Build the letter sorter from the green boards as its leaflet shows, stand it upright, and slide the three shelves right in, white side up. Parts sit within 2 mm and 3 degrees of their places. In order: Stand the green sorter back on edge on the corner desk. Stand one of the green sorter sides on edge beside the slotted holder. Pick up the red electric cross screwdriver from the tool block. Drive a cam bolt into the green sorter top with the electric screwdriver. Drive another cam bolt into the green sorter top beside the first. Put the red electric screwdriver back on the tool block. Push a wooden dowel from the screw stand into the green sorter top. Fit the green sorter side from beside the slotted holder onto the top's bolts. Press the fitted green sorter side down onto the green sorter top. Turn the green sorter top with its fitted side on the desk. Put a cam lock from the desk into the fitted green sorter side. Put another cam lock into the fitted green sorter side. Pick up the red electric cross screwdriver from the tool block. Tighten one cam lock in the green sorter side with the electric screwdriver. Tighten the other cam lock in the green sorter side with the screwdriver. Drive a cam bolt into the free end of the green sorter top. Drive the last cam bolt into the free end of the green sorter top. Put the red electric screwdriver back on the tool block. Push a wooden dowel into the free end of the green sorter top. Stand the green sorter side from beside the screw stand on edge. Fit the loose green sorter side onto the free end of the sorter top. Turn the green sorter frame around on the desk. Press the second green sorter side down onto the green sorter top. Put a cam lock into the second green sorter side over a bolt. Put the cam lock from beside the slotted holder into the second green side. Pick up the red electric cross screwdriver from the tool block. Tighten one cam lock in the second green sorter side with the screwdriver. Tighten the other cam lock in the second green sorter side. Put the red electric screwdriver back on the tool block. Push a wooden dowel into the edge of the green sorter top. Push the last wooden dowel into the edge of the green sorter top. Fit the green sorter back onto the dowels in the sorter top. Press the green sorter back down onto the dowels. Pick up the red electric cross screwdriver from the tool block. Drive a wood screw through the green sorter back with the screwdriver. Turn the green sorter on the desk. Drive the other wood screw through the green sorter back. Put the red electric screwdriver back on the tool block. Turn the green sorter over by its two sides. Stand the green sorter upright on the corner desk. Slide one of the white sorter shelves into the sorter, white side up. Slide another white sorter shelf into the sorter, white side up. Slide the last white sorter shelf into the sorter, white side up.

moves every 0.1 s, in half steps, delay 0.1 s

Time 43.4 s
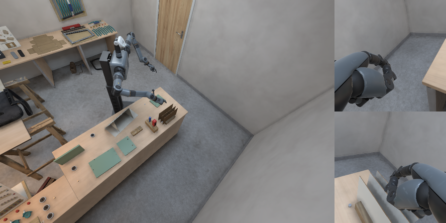C556 R526845512514595529597493477000t535577595i529610621m506540565r487537560e411774483 L491876676514594469402509484000t536423595i530390621m506460565r487462559e409778736

B502500497
B500500487
B499500473
R498500498 B499500458
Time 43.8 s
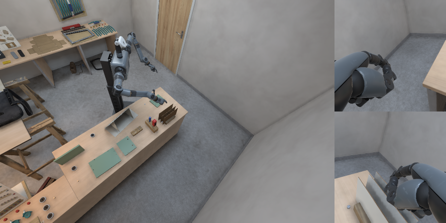C556 R524844509515595529597493475000t535577595i529610621m506540565r487537560e407774482 L492875674513594468401509486000t536423595i530390621m506460565r487462559e414778735

R498502496 L502500496 B500500447
R499502494 B500500439
L500498496 B500500433
B500500428
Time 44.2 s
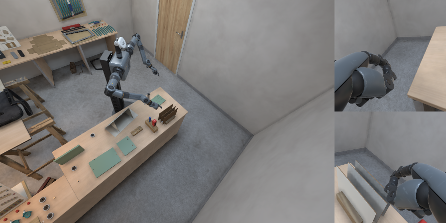C556 R508845489519595527592493462000t535577595i529610621m506540565r487537560e390774480 L501876657509594467400509500000t536423595i530390621m506460565r487462559e430779730

B500500426
B500500427
R498500500 B500500431
B500500437
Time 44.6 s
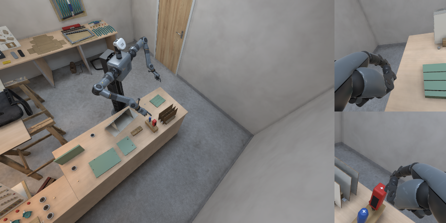C556 R479845464524594522581493442000t535577595i529610621m506540565r487537560e362774482 L508875630501594466403509522000t536423595i530390621m506460565r487462559e455779716

B500500446
R502498502 L500500502 B500500458
B500500470
R504498502 L502500504 B500500484
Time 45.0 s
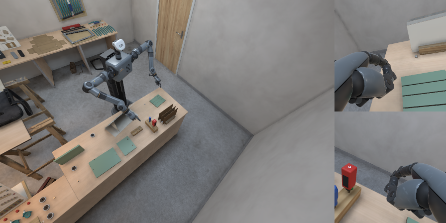C556 R451845449528594517570493429000t535577595i529610621m506540565r487537560e338774488 L510875606495594466409509539000t536423595i530390621m506460565r487462559e474779700

R506500503
R504500502
L500500502
hold
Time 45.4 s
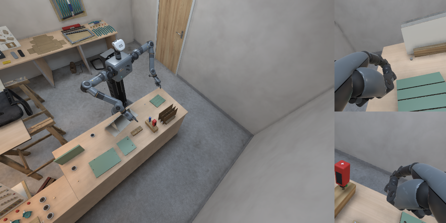C556 R449845448528594517568493427000t535577595i529610621m506540565r487537560e337774488 L510875604494594466409509541000t536423595i530390621m506460565r487462559e475778699

hold
hold
R501484512501500506500 L504502500
R503466528503502512500 L508504503
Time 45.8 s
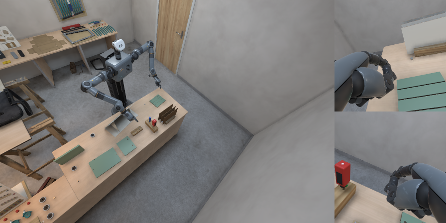C556 R449844448527595517568493427000t535577595i529610621m506540565r487537560e337773488 L510875605495594466409509541000t536423595i530390621m506460565r487462559e475778700

R508452553504502519500 L512506503
R510456577505500525500 L516508504
R514486594505498527500 L519510506
R517524602504496523500 L521510506500498500500
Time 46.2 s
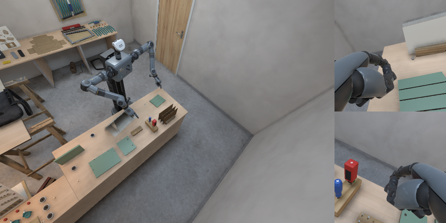C556 R450836462513597520568506427000t535577595i529610621m506540565r487537559e339773487 L513877606495594466409509541000t536423595i530390621m506460565r487462559e476780699

R520554599500496516500 L524514505
R520568593497496512500 L526516505
R520570593495494508500 L527520509500498500500
R522564599495494506500 L529524511
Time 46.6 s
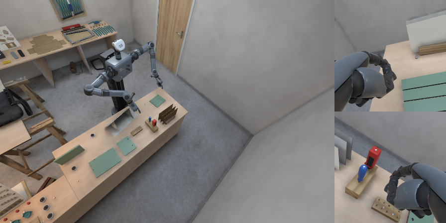C556 R453848483501598519569513429000t535577595i529610621m506540565r487537560e346788482 L518880607495594466409509540000t536423595i530390621m506460565r487462559e477782698

R525554605494494503500 L527528513500498500500
R527544607492494501500e559582494 L521532514
R526538613492494497500e562578501 L508536515500498500500
R526530613493492493500 L498536518500496500500
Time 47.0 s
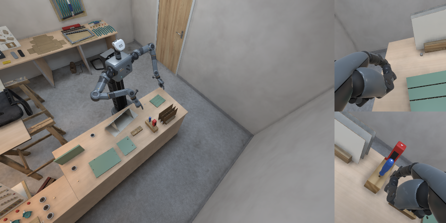C556 R458858503498599514571511431000t535577595i529610621m506540565r487537560e355802481 L523886609495594466408509539000t536423595i530390621m506460565r487462559e479785697

R526532611495492491500 L486534517
R524540609495494489500 L478530514
R523552603493496487500e563576535 L473526511500498500500
R522560599493496487500e556570540 L471524511
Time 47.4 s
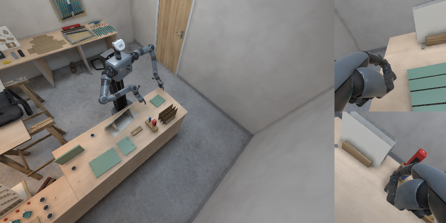C556 R464868531505600508575502434000t535577595i529610621m506540565r487537560e373824487 L520894613496594466408509537000t536423595i530390621m506460565r487462559e478790698

R520566597496496485500e547568547 L473520509
R516572594498496486500e537566552 L475516507500498500500
R514576590498496484500e530560554 L475512505
R513578586498496482500e524554555 L477510504
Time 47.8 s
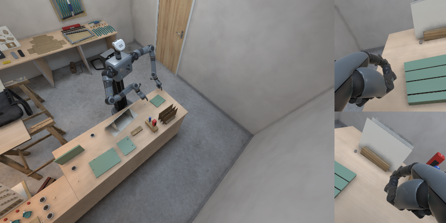C556 R469883552515599505577491437000t535577595i529610621m506540565r487537560e382838499 L514898615496594466407509536000t536423595i530390621m506460565r487462559e477792699

R510574577500496484500e518548554 L484508502
R509568567500498486500e517540550 L488506503
R507552551501498488500e512528539 L490504503
R505532533501498492500e507516525 L494504501
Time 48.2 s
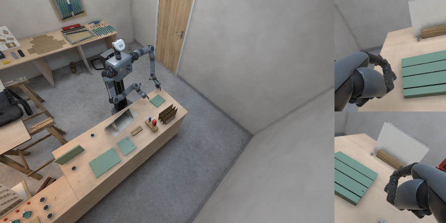C556 R471899568526596504577482439000t535577595i529610621m506540565r487537560e386847510 L511900616497594466407509536000t536423595i530390621m506460565r487462559e477793699

R500518514 L496502500
R500506502
hold
hold
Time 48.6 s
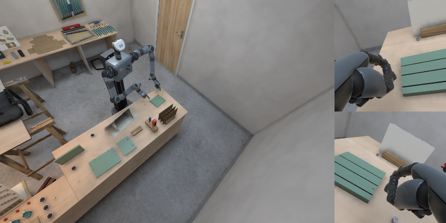C556 R472902571529596504577480439000t535577595i529610621m506540565r487537560e387848511 L510900616496594466407509536000t536423595i530390621m506460565r487462559e477793699

hold
R502518502 L500518500
R504540502 L500540502e509528489
R506558505 L502558502e507546487
R507568507 L504568502e497562492
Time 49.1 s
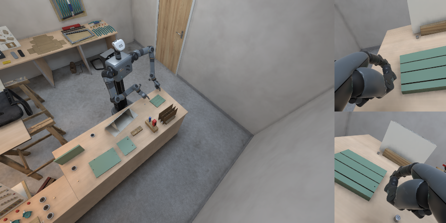C556 R473907571529596504577480439000t535577595i529610621m506540565r487537560e387850514 L510906616497594466407510536000t536423595i530390621m506460565r487462559e478799697

R507564507500502500500 L498566502e488564495
R505554507 L496556500e486554497
R502544504 L498544498e484550496
R502536502 L498534498e482540500
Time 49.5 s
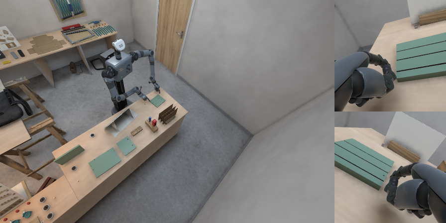C556 R474921572529596504576480438000t535577595i529610621m506540565r487537560e388852519 L510920616496594466407509536000t536423595i530390621m506460565r487462559e475812696

R502526502 L498526498e486528500
R500520500 L498520500e488524499
R500510500 L500510502
hold
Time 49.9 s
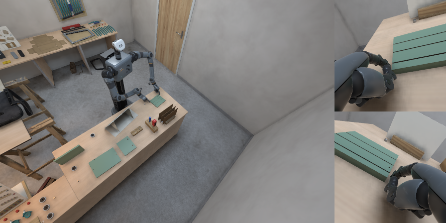C556 R474926573529596504576480438000t535577595i529610621m506540565r487537560e389853521 L510925615496594466407509536000t536423595i530390621m506460565r487462559e473816696

hold
L500500498
R500500500
R500504500 L500502500
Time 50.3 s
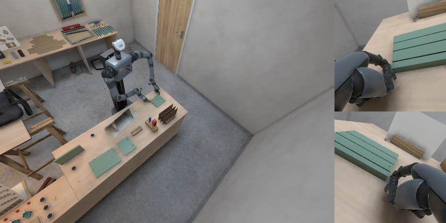C556 R474926573529596504576480438000t535577595i529610621m506540565r487537560e389853521 L510925616496594466407509536000t536423595i530390621m506460565r487462559e473817696

R500506500 L500504500e494508503
hold
hold
hold
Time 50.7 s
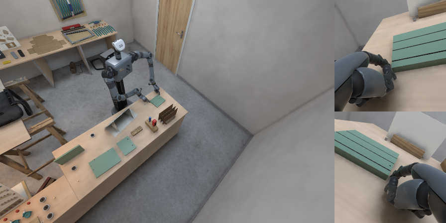C556 R474927573529596504576480438000t535577595i530610620m506540565r487537560e389853521 L510926616496594466407509536000t536423595i530390621m506460565r487462559e472818697

hold
L500504500
L500506500e490510503
hold
hold
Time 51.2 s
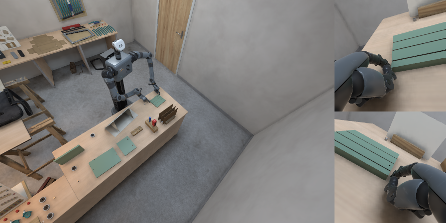C556 R474927573529596504576480438000t535577595i530610620m506540565r487537560e389853521 L510926616497594466407510536000t536423595i530389620m506460565r487462559e470819697

L500504500
hold
Ri500499500 Li500502500
R502500502 L498500498
R505500507 L494500495i500502501e496504502
R507500509i500498501 L493500493i500503501e492508503
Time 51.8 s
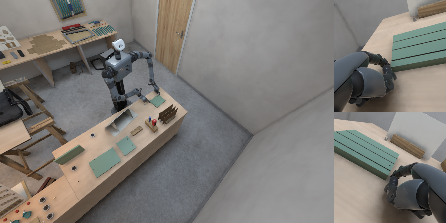C556 R475927573529596504576480438000t535577595i530610620m506540565r487537560e389853522 L510926615497594466407510536000t536423595i530389620m506460565r487462559e470819697

R507500509 L491500491500500500500e492510501
R507500509 L493500491e492508501
R509500509 L493500491i500503501e492508501
R507500509502498500500 L493500491i500503502
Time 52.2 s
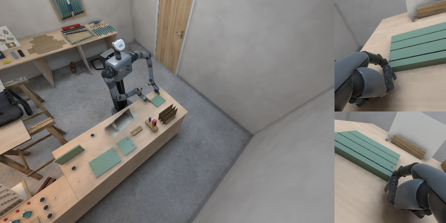C556 R476927574529596503576479438000t535577595i529610621m506540565r487537560e390854523 L509926614497594466407510535000t536423595i530390620m506460565r487462559e469821697

hold
hold
R505500509 L491500489
R507498511i500499501 L491500487
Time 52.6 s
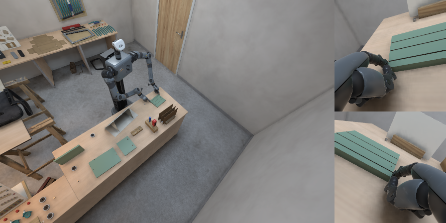C556 R476927574529596503575479437000t535577595i529610621m506540565r487537560e390854524 L508926614498594466406510534000t536423595i530389620m506460565r487462559e468821698

R507492511 L491494487
R507484509 L493484487
R509476509i500501500 L493476487
R509470507i500501499 L493472487
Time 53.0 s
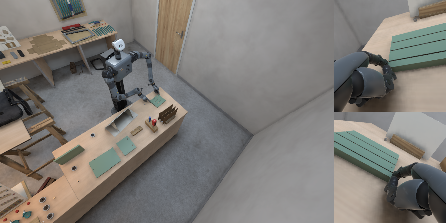C556 R477926574529596503574480436000t535577595i529608622m506540565r487537560e390854523 L509924614498594466406510533000t536423595i530389620m506460565r487462559e469819698

R510466505i500501499 L494470485
R510464505i500501499e510488483 L498468484
R514460503i500502499 L500464482
R516460500 L502462478
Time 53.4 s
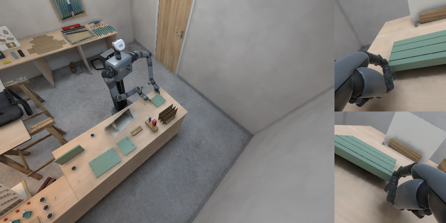C556 R477920574529596504574480436000t535577595i529608621m506540565r487537560e391853521 L509919613498594466406510533000t536423595i530389620m506460565r487462559e470816699

R518458498i500503499 L505460476
R520456498 L507458477
R523454494502492500500i500503499 L509456473502506502500i499505501
R525454491506492505500e515480475 L511456469504506504500
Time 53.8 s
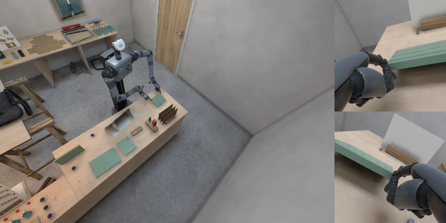C556 R481911571528596504574481436000t535577595i529609621m506540565r487537560e391850517 L513910610498594467406509533000t536423595i530388620m506460565r487462559e473809699

R530450487511494511500e519476472 L518450466509508511500i499506502
R534446484518494518500e519474472 L520448462516508520500
R536446482522492520500e521472472 L524448460520508524500
R536448480522492522500 L524450460520508524500
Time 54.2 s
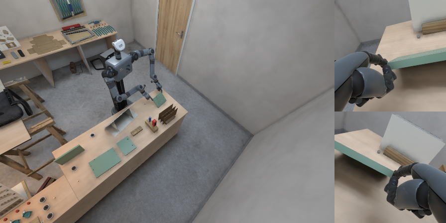C556 R486901566518598513575495434000t535577595i530611620m506540565r487537560e395845512 L518900606487596476406495533000t536423595i530390620m506460565r487462559e482797693

R539452478522494522500 L525454458520508524500
R541456478522494520500 L527456459520506522500
R541460478520492518500 L529462457518506522500
R541464476520492518500i500500501 L529468457518508522500
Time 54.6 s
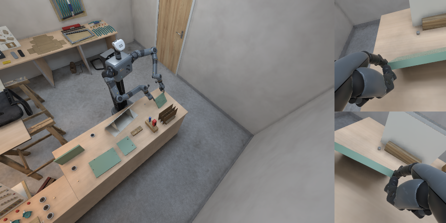C556 R493892560501596528574519436000t535577595i530611620m506540565r487537560e400840509 L525891600470595490408474530000t536423595i530390621m506460565r487462559e491789682

R541470476520494518500e521482496 L529470457516508522500e536480431
R539476478518494516500e537470496 L527476457516506520500
R538480482516494516500i500498500 L527480459514506518500
R536482482517494514500i500497500 L524484460512506517500
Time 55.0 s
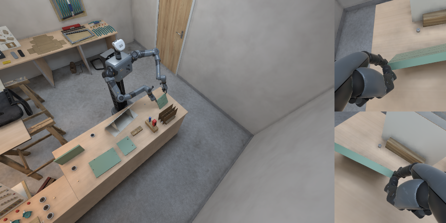C556 R500887554487590540570537439000t535577595i530611621m506540565r487537560e408834508 L532886593455589502414456526000t536423595i530390621m506460565r487462559e498787669

R532486485517494512500i500498500 L520488464508506515500
R530488487515494510500i500501499 L518490466509508513500
R525492491511494507500 L513492469507508513500
R521494494510494505500i500503499 L509494471505506511500
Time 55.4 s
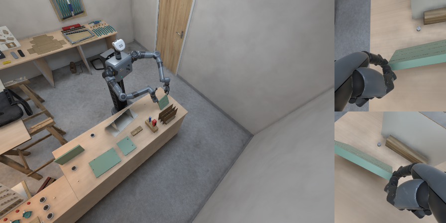C556 R506885549477584549565551443000t535577595i529609621m506540565r487537560e413830510 L538884588446584511419445522000t536423595i530389620m506460565r487462559e501789657

R514494501508494501500 Li499506502
L496496485
R505496511
hold
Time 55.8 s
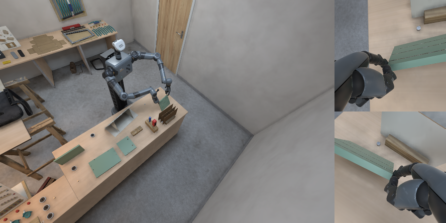C556 R507884548475582551564554445000t535577595i530611620m506540565r487537560e415830510 L540883587444582513421442520000t536423595i530389620m506460565r487462559e502790654

Li499507502
R507496509504494498500 L495498487
R514494503506494499500i500499500 L502494482498506504500
R520490498506494501500 L509492475499504506500
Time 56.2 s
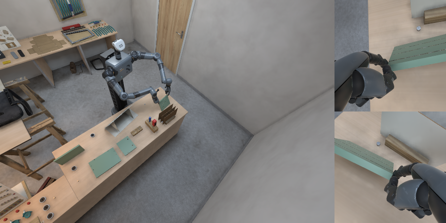C556 R508884547474582551563554445000t535577595i530610620m506540565r487537560e416829511 L540883586444582513421442520000t536423595i530390620m506460565r487462559e502790653

R523490494508494501500 L511490471501504508500
R525490493508494501500 L511490471501506508500
R523492490508494501500i500500501 L511490469499506506500
R523492492508496501500i500502500 L511492471499506506500
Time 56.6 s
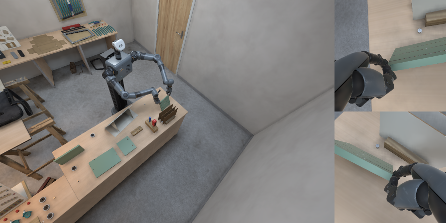C556 R512882544472580553562558447000t535577595i529608621m506540565r487537560e420826513 L544881583440579515423438518000t536423595i529390620m506460565r487462559e502792646

R525492493508496503500 L511492471499506508500
R525492493508494503500 L513492471499506508500
R525492493508494501500i500504498 L513492469501506506500
R523492492508496501500i501505498 L511492469501504506500i499506503
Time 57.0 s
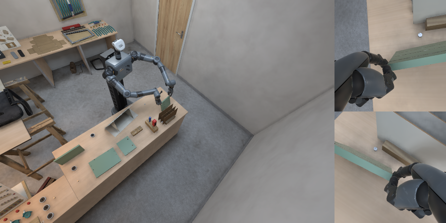C556 R515881541469577556560561448000t535577595i529607622m506540565r487537560e424823515 L548880580438577517425436517000t536423595i529390620m506460565r487462559e502794639

R523492492508496503500i501506498 L511490469499504506500
R521492492 L509492473499506508500
R516494502 L502496480i499505502
R509498507504496498500i500503499
